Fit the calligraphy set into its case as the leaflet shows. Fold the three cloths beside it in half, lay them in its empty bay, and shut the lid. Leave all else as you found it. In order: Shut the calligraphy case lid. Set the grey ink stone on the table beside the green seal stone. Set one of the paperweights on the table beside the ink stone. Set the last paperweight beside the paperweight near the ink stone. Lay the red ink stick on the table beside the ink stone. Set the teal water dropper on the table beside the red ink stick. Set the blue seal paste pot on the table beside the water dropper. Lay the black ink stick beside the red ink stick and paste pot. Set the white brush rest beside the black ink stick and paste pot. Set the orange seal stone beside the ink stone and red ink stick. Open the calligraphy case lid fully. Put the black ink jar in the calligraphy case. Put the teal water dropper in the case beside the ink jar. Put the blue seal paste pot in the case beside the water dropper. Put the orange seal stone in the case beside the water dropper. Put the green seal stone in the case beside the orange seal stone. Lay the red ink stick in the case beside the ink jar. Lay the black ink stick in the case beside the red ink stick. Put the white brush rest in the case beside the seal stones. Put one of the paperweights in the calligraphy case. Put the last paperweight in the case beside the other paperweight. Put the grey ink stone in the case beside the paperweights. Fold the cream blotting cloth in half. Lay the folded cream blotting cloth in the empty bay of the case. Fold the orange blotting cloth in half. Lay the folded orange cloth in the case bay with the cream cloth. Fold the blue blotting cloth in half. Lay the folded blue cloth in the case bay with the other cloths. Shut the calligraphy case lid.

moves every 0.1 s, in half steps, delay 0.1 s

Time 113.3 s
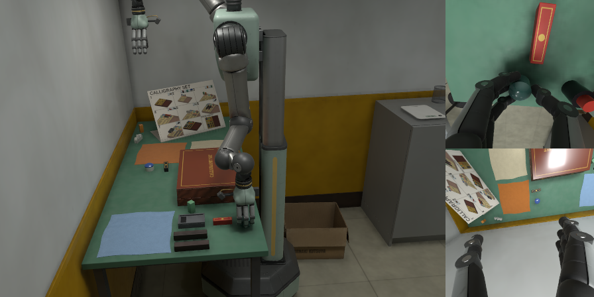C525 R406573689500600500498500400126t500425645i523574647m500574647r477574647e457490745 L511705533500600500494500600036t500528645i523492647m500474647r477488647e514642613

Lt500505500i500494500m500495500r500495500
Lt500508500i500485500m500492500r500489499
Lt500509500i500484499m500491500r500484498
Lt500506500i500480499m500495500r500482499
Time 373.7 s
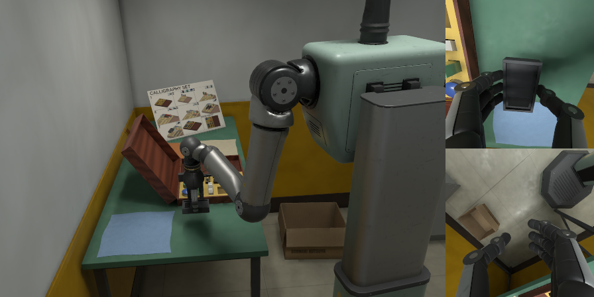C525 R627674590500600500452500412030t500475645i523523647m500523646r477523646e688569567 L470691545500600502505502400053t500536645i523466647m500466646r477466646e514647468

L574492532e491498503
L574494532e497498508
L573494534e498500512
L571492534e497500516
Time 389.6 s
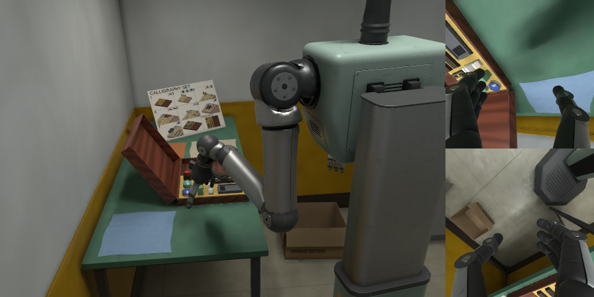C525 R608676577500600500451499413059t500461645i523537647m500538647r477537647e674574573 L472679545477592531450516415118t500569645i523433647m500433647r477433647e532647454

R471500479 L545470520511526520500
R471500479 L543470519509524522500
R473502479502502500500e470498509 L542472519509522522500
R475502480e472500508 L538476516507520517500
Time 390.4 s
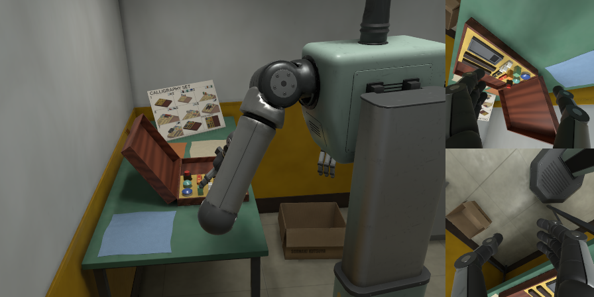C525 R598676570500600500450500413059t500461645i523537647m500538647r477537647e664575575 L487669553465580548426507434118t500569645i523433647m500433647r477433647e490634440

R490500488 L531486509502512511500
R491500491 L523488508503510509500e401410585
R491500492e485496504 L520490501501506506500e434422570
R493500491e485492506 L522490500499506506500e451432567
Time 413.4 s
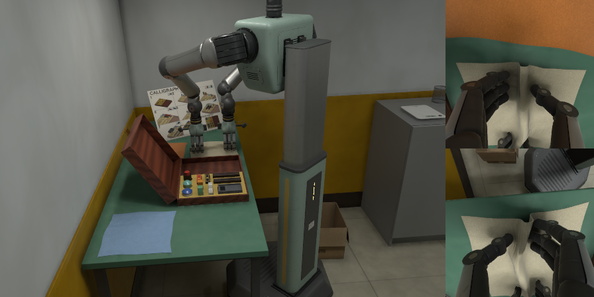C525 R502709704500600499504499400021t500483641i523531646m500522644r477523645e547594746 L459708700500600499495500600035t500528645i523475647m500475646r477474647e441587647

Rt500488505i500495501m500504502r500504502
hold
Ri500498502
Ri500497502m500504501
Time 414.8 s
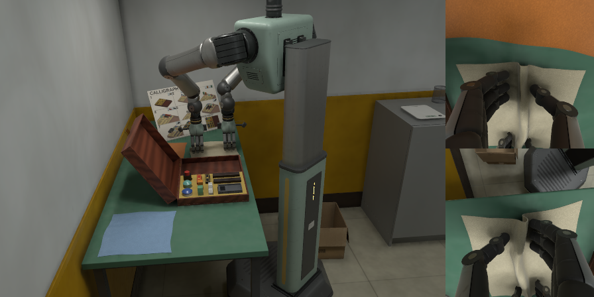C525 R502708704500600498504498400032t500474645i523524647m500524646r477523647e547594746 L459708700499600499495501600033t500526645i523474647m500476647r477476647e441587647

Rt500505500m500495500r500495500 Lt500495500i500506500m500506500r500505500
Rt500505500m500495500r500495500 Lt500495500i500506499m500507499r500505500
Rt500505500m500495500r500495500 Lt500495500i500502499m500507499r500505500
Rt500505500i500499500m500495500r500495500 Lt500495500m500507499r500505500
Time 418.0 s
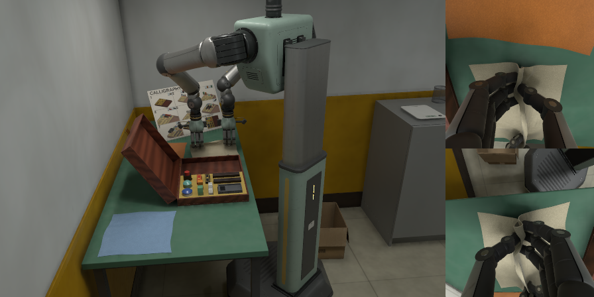C525 R502702704500600499504499400000t500493644i523511643m500510649r477498645e547591748 L460702700500600500495500600000t500505645i523489643m500490648r477496643e439583646

R502456498502500500500 L498454500
R503456496 L500454500
R503456496 L500454500
R503454496 L500454498
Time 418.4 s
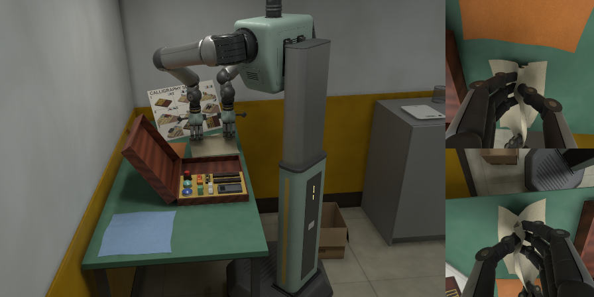C525 R502693704499600499504499400000t500493644i523510643m500510649r477498645e548585750 L460692700500600500495500600000t500505645i523489643m500490648r477496643e436577645

R503454496t500519489e493468505 L498452500
R503456496502500498500 L500452500
R503454496 L500452500
R503456494 L498456498
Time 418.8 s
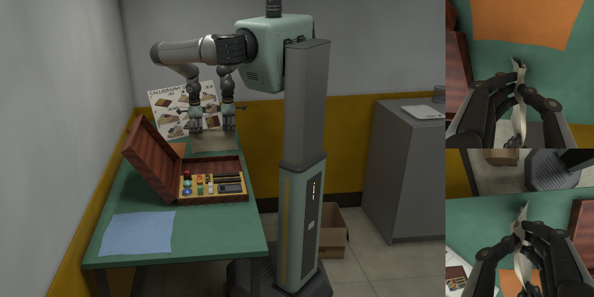C525 R502683704499600500504500400000t500493644i523510643m500510649r477498645e547579751 L460682700500600500495500600000t500505645i523489643m500490648r477496643e434571643

R502456498e493460503 L500456500502500500500
R503466496e490460500 L500464498
R503476496502500500500e490470498 L500474498
Re494484499 L500486498
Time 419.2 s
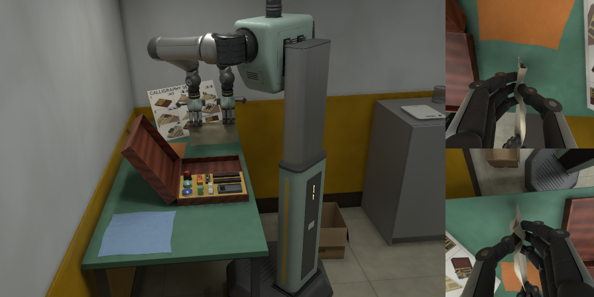C525 R502674703500600500505501400000t500493644i523510643m500510649r477498645e546571752 L460673701499600501495499600000t500505645i523489643m500490648r477496643e433566642

hold
hold
hold
hold
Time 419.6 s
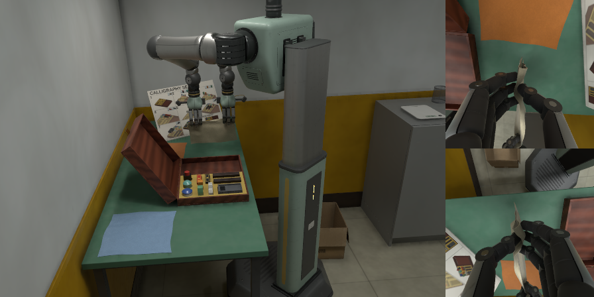C525 R502673703499600501505501400000t500493644i523510643m500510649r477498645e545569752 L460672701500600501495499600000t500505645i523489643m500490648r477496643e433565642

R502498498
hold
hold
hold
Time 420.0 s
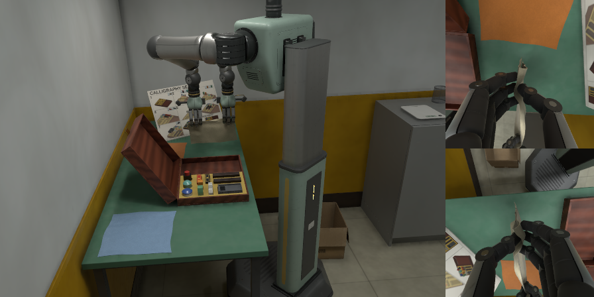C525 R503673703499600501505501400000t500493644i523510643m500510649r477498645e545569752 L460672701500600501495499600000t500505645i523489643m500490648r477496643e433565642

hold
hold
hold
hold
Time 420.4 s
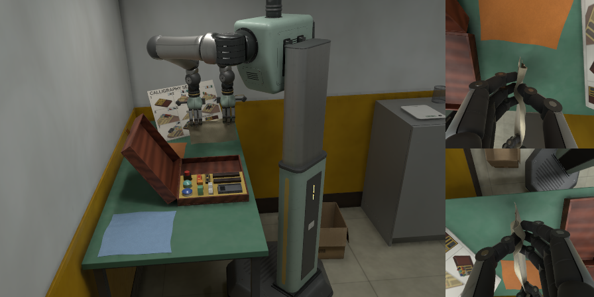C525 R502673703500600501505501400000t500493644i523510643m500510649r477498645e545569752 L460672701500600501495499600000t500505645i523489643m500490648r477496643e433565642

hold
hold
hold
hold
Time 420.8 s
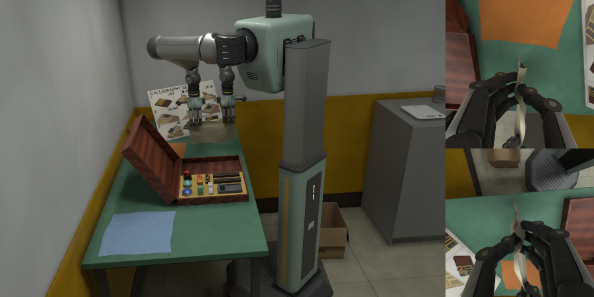C525 R502673703500600501505501400000t500493644i523510643m500510649r477498645e545569752 L460672701500600501495499600000t500505645i523489643m500490648r477496643e433565642

hold
hold
hold
B495504500
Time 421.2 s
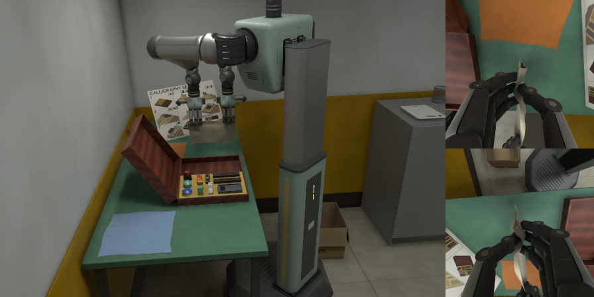C525 R502673703500600501505501400000t500493644i523510643m500510649r477498645e545569752 L460672701500600501495499600000t500505645i523489643m500490648r477496643e433565642

B486513499
B475523498
B466532498
B460537499
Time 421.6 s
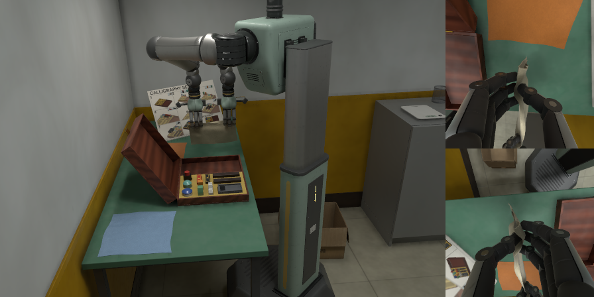C525 R504673691499600501504501400000t500493644i523510643m500510649r477498645e546569739 L461672689500600500496500600000t500505645i523489643m500490648r477496643e433565629

B458540498
B460537498
B465532498
B474524499
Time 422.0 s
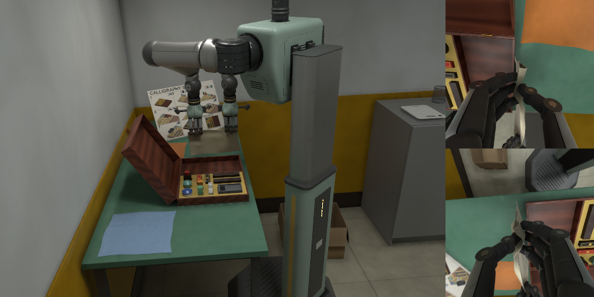C525 R505672666500600502504502400000t500493644i523510643m500510649r477498645e547569715 L462672663500600501496499600000t500505645i523489643m500490648r477496643e434565606

L501500508498500500500 B484515499
hold
hold
hold
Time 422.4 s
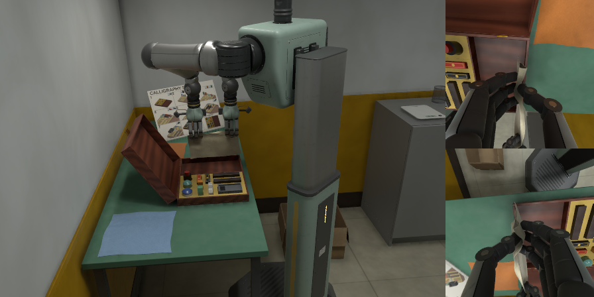C525 R505672661500600501503502400000t500493644i523510643m500510649r477498645e548569709 L462672658500600501497499600000t500505645i523489643m500490648r477496643e435565601

hold
hold
hold
hold
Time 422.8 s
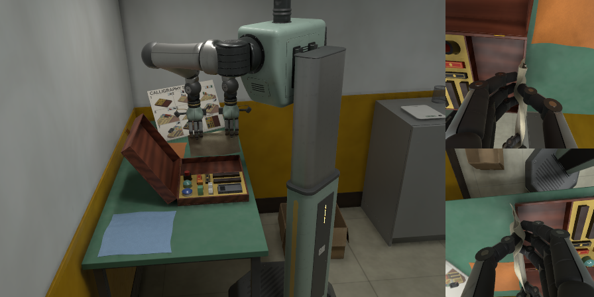C525 R505673662500600501503501400000t500493644i523510643m500510649r477498645e548569710 L462672660500600500497500600000t500505645i523489643m500490648r477496643e434565601

hold
hold
hold
R502498498 L502498498
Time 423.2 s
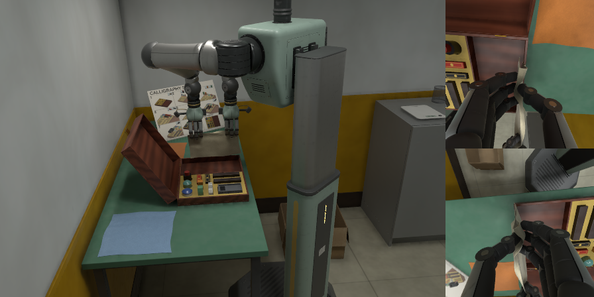C525 R505673662500600501503501400000t500493644i523510643m500510649r477498645e548569710 L462672659500600500496500600000t500505645i523489643m500490648r477496643e434565601

hold
hold
hold
hold
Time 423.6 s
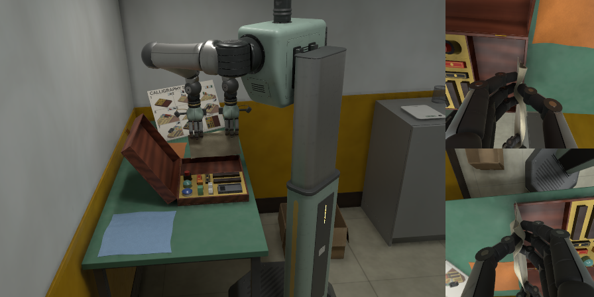C525 R505672661500600501503501400000t500493644i523510643m500510649r477498645e548569710 L462672659500600500496500600000t500505645i523489643m500490648r477496643e434565601

hold
hold
hold
hold
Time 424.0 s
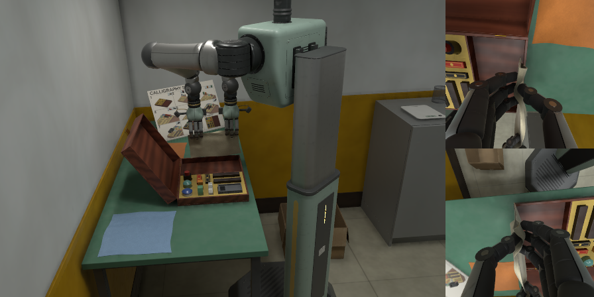C525 R505672662499600501503501400000t500493644i523510643m500510649r477498645e548569710 L462672659500600500496500600000t500505645i523489643m500490648r477496643e434565601

hold
hold
hold
hold
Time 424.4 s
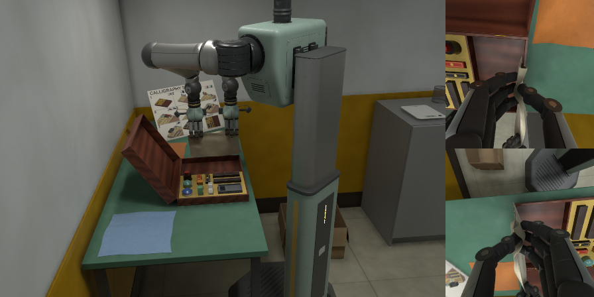C525 R505672661499600501503501400000t500493644i523510643m500510649r477498645e548569710 L462672659500600500496500600000t500505645i523489643m500490648r477496643e434565601

hold
hold
hold
hold
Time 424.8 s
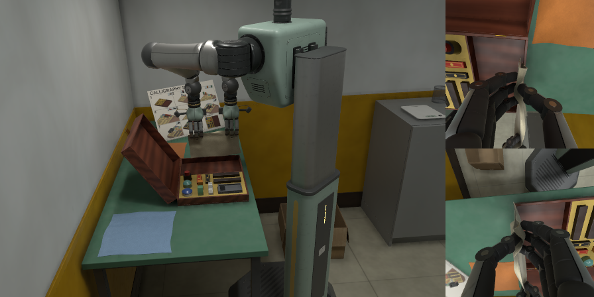C525 R505672662499600501503501400000t500493644i523510643m500510649r477498645e548569710 L462672659500600500496500600000t500505645i523489643m500490648r477496643e434565601

hold
R499498492 L497498491
R495498483 L493498483
R490498474 L488498474
R487498468500498500500 L485498467
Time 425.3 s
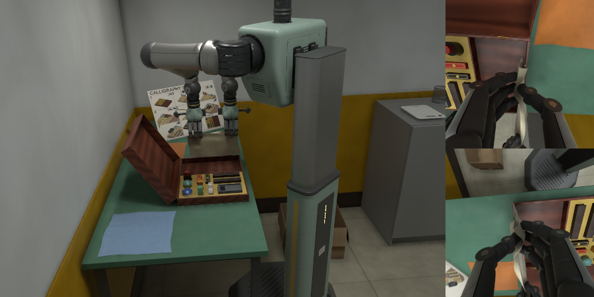C525 R504672659499600501503501400000t500493644i523510643m500510649r477498645e545569708 L461672656500600500496500600000t500505645i523489643m500490648r477496643e433565598

R484498459 L482498459500498500500
R481498452 L481498452
R484500449498500500500e456496469 L484502449
R490504448e455484466 L488504447
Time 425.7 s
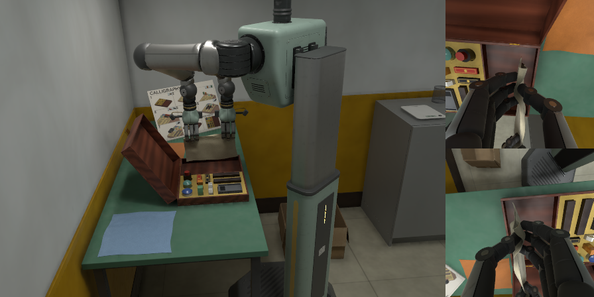C525 R500672650500600501504501400000t500493644i523510643m500510649r477498645e539571704 L457672648500600500496500600000t500505645i523489643m500490648r477496643e429564592

R496508449500498500500e459494467 L495508446
R500510447e465510468 L498512447
R504514448e470518471 L502514448
R506516450 L504514448
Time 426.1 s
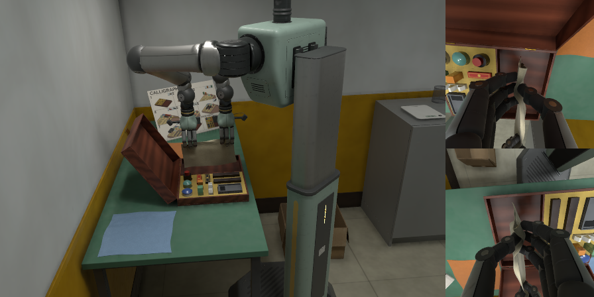C525 R499675638500600500505500400000t500493644i523510643m500510649r477498645e529571695 L456675635500600501496499600000t500505645i523489643m500490648r477496643e424565581

R506518450 L504516448
R506516452 L504516452
R506514461 L504514462
R504510474 L502510474
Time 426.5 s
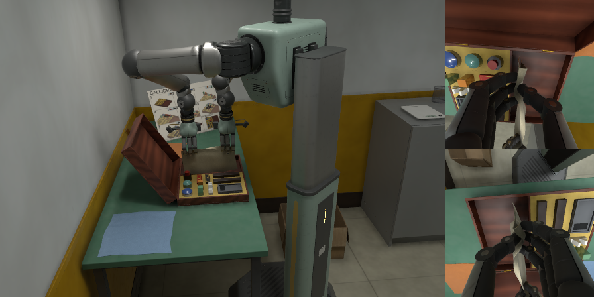C525 R499678629500600500505500400000t500493644i523510643m500510649r477498645e524575689 L457678626500600500496500600000t500505645i523489643m500490648r477496643e422567575

R504504488 L502504488
hold
hold
hold
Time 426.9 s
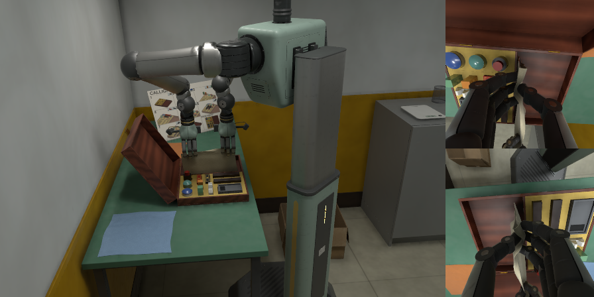C525 R499679626500600500505500400000t500493644i523510643m500510649r477498645e522576687 L457679624500600500496500600000t500505645i523489643m500490648r477496643e422568573

hold
hold
hold
hold
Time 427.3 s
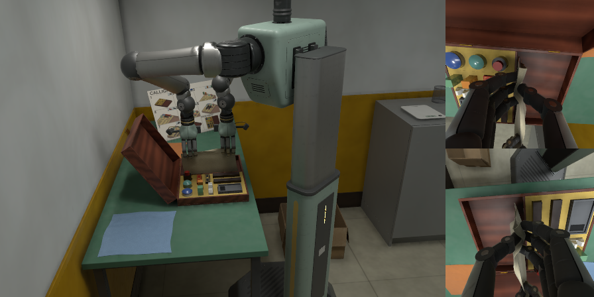C525 R499679626500600500505500400000t500493644i523510643m500510649r477498645e522576687 L457679624500600500496500600000t500505645i523489643m500490648r477496643e422568572

hold
hold
hold
hold
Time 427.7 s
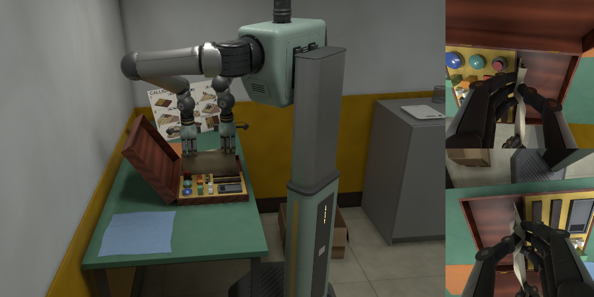C525 R499679626500600500505500400000t500493644i523510643m500510649r477498645e522576687 L457679624500600500496500600000t500505645i523489643m500490648r477496643e422568573

hold
hold
hold
hold
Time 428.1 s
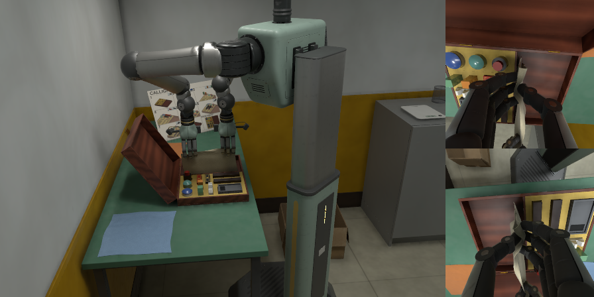C525 R499679626500600500505500400000t500493644i523510643m500510649r477498645e522576687 L457679624500600500496500600000t500505645i523489643m500490648r477496643e422568573

hold
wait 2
R504500501
R503504505 L501502506
R504508511 L500506510
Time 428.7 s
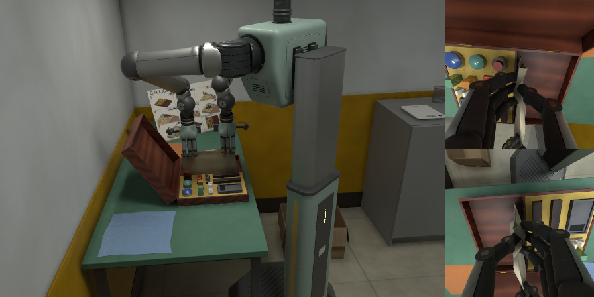C525 R499680626500600500505500400000t500493644i523510643m500510649r477498645e523577687 L457679624500600500496500600000t500505645i523489643m500490648r477496643e422568573

R503512519498502500500 L501512516498498500500
R502516523 L502514523
R504518525496500499500 L502516525496500499500
R504516525494500499500 L500516524494500501500
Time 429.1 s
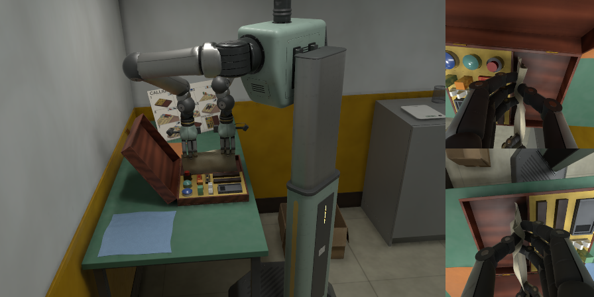C525 R499682629500600500505500400000t500493644i523510643m500510649r477498645e525578689 L456682627500600499495501600000t500505645i523489643m500490648r477496643e423570576

R504516525494500499500 L500516524494500501500
R504516523494500501500 L502516523494500501500
R502516525492500501500 L500516522492500501500
R502518525492500501500 L500516522492500501500
